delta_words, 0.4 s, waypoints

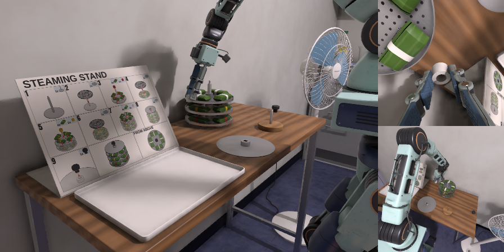R 12 227 1090, -32 94 -12, 35 0 -94, 30. Base. Camera 379, 0 31 95, 100 -1 0

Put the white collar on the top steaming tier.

R right 80 up 72 away 116 tipaway 0 close 9
